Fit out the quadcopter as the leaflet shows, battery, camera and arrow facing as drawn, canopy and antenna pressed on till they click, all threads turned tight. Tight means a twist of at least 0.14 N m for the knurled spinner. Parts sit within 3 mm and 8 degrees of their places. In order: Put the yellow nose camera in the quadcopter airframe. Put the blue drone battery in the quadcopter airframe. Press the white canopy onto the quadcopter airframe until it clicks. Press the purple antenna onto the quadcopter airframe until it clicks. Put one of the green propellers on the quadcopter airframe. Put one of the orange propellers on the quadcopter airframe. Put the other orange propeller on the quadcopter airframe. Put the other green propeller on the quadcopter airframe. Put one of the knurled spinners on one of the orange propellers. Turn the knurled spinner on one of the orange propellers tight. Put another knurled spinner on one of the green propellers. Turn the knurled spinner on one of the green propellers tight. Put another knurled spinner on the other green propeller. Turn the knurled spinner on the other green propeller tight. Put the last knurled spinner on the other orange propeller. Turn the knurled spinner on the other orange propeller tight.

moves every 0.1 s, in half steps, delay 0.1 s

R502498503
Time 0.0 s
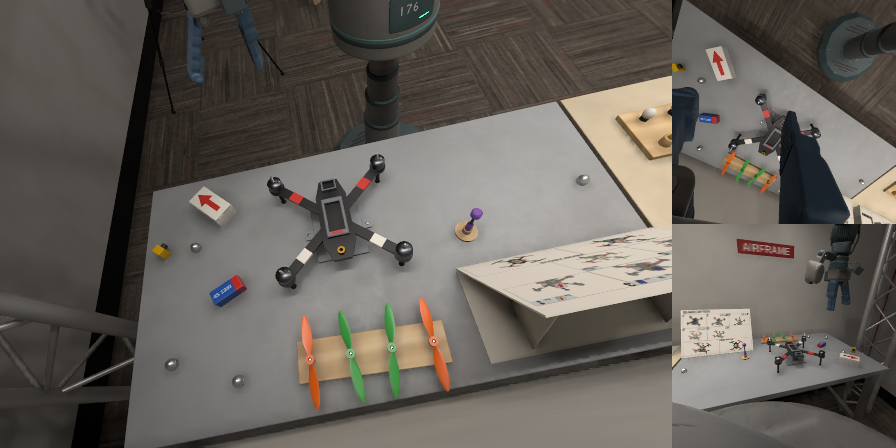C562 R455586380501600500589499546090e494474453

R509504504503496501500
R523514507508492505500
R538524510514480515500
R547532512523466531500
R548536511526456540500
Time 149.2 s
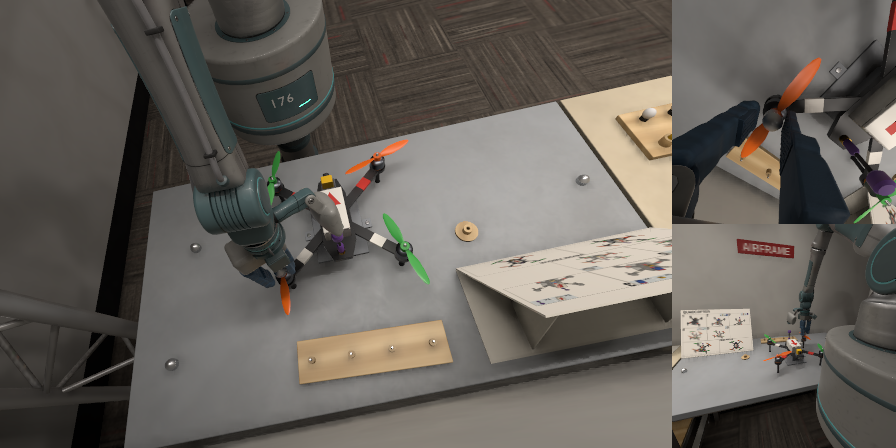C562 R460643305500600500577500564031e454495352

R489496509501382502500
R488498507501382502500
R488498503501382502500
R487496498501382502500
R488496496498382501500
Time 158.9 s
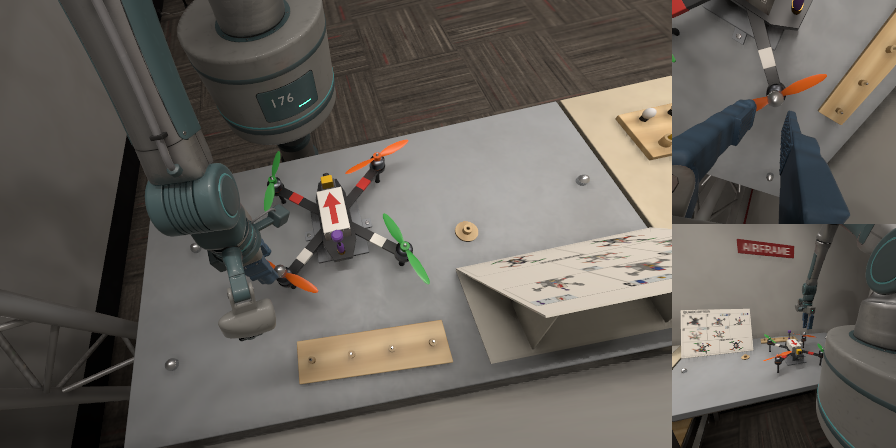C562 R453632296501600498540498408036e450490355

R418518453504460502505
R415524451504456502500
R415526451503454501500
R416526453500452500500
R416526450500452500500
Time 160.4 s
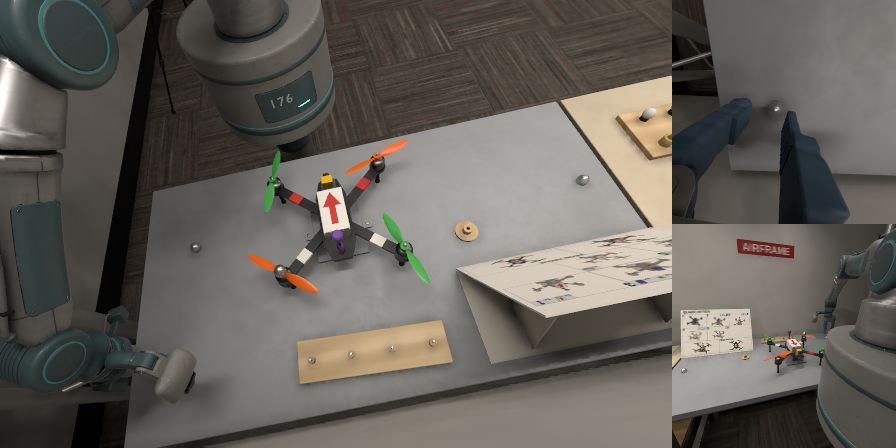C562 R398658262501600501600499494041e417539338

R503506501
hold
hold
hold
R501508506
R501520506501502497500
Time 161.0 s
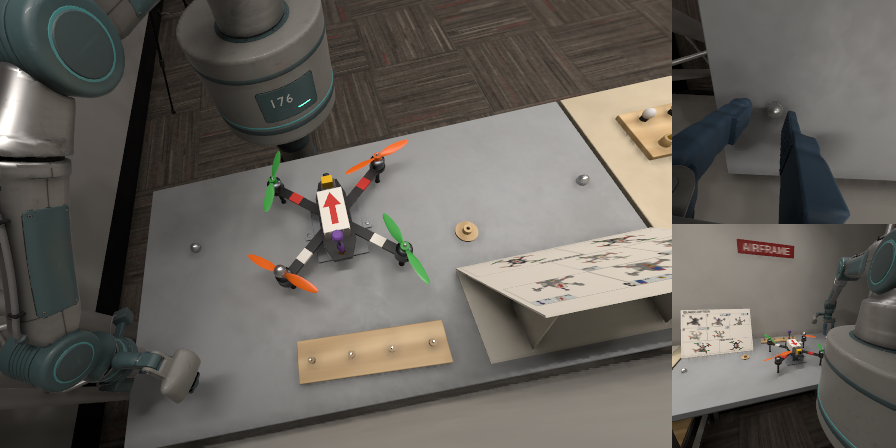C562 R398660261500600500600500494041e417541338

R502528503
R499524503
R499518505
R495510503
R497506502
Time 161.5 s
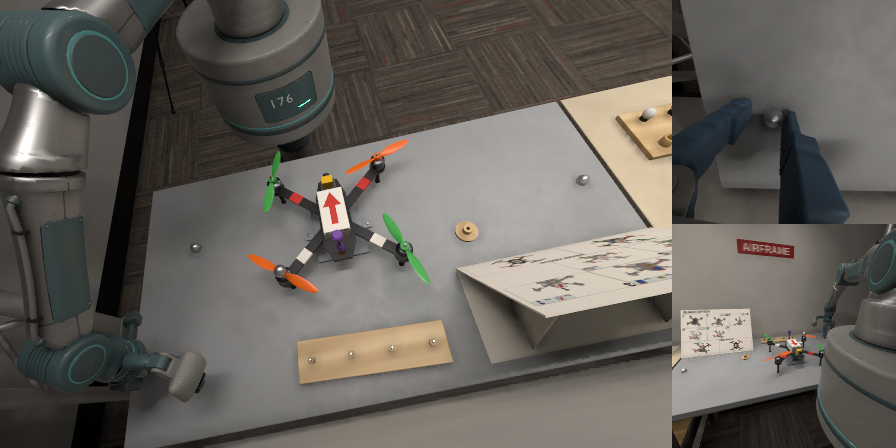C562 R398667262501600501600499494041e417547338

R499504503
hold
hold
R500496504498500501460
hold
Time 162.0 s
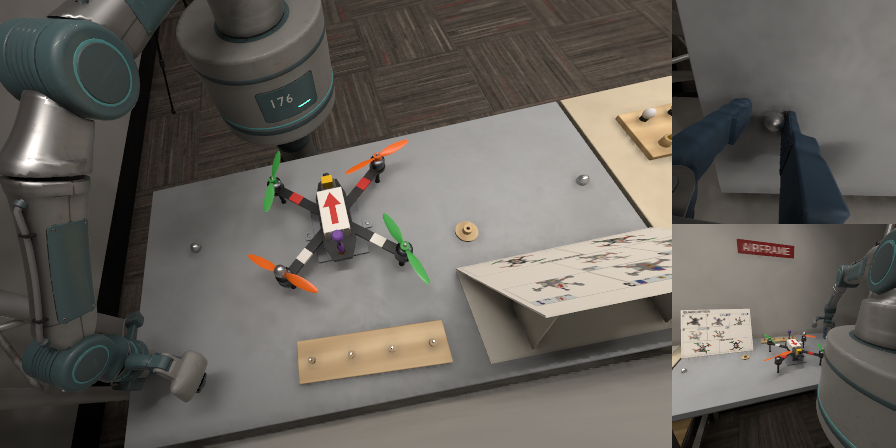C562 R397669262501600500600499494041e416549338

hold
hold
hold
hold
R501478502
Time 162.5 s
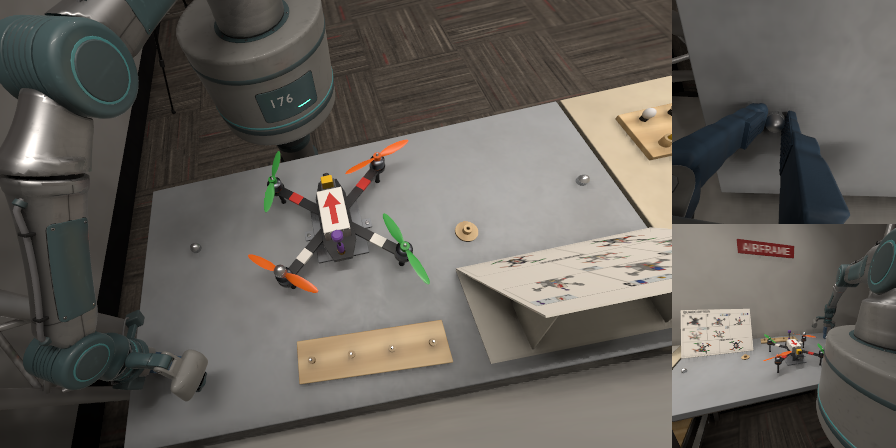C562 R397669262501600500600499494022e416549338

R501454502
R502424503
R501406506
R502394503502500499500
R502398503
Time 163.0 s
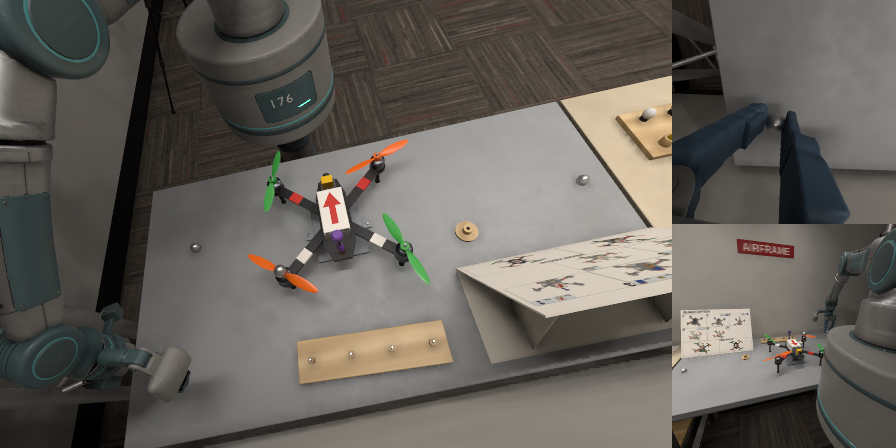C562 R397652262501600499600499494022e417536339

R500412504
R500428504
R499446503
R501464502
R502482503
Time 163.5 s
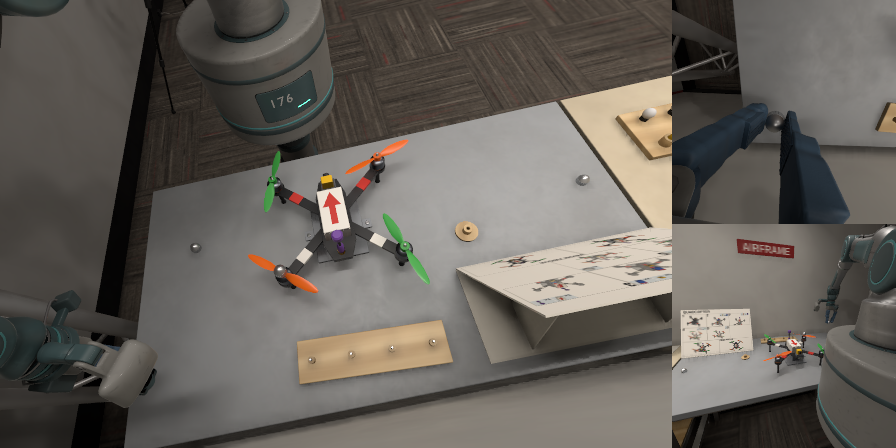C562 R397633262501600500600499494022e418521342

hold
hold
hold
B499503500
B497512500
B493525500
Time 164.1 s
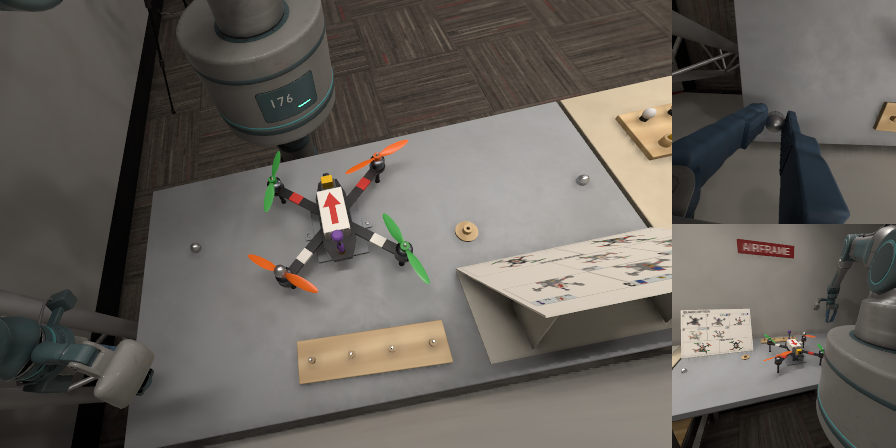C562 R397632262501600500600499494022e418520343

B490538500
B487548500
B485555500
B484559500
B484559500
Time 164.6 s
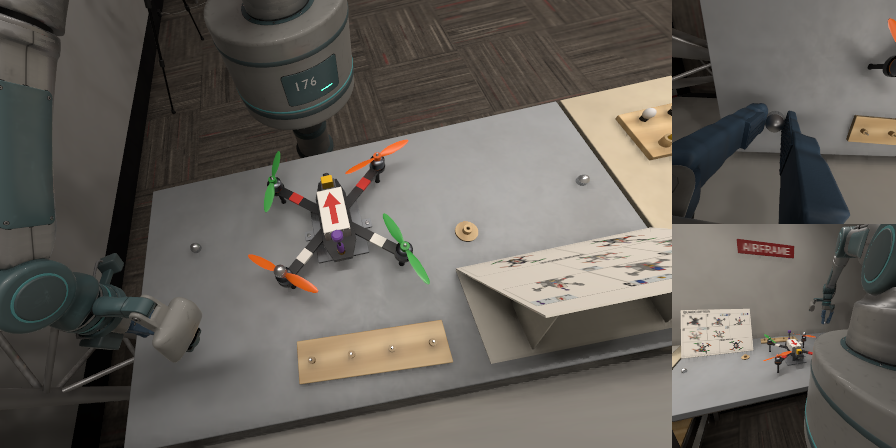C562 R414631277501600500600499494022e435519358

B485555500
B487548500
B489539500
R498498501 B493527500
B497513500
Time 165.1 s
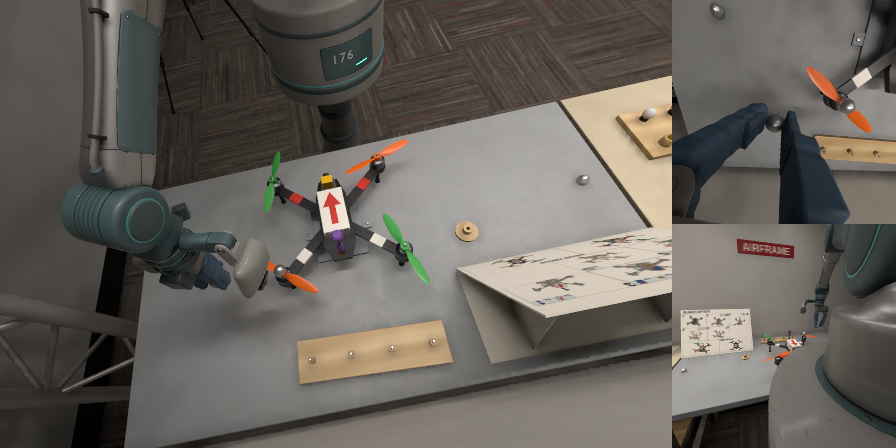C562 R435632296501600500600499494022e455520377

hold
hold
hold
hold
hold
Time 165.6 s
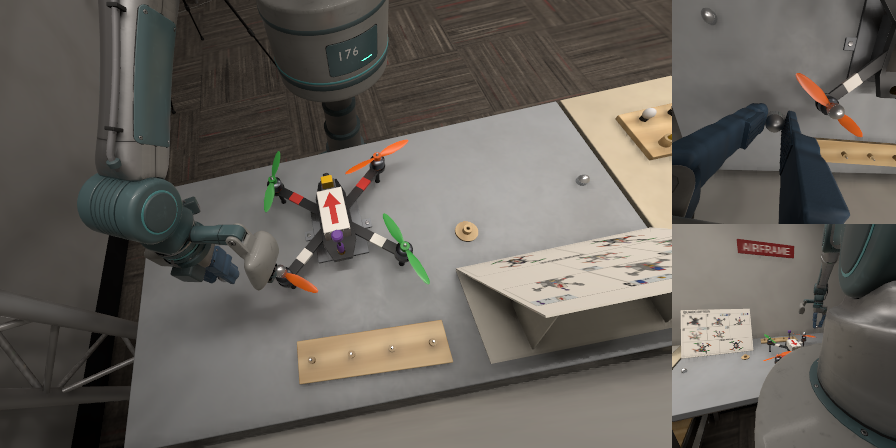C562 R437632298502600500600498494022e458520379

hold
hold
R503496521500496500500
R506496541500488500500
R509494562500468500500
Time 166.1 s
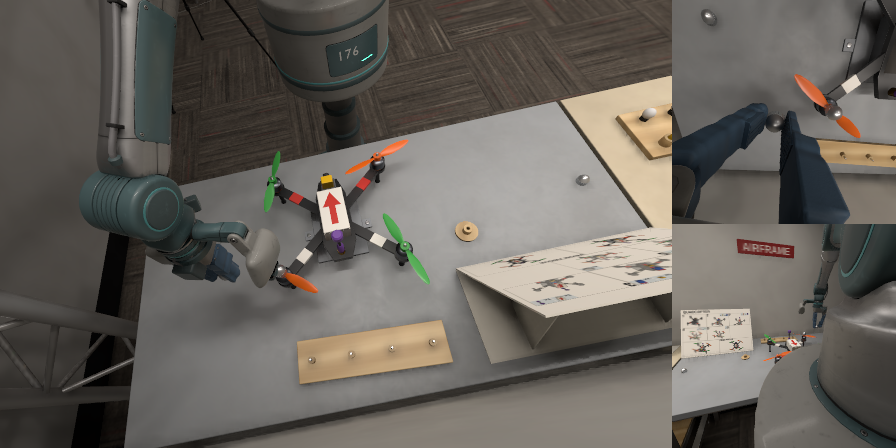C562 R438632300501600500600499495022e458518379

R510494575500448500500
R512492582501436502500
R510490583501432502500
R512490582503430501500
R512492582503430501500
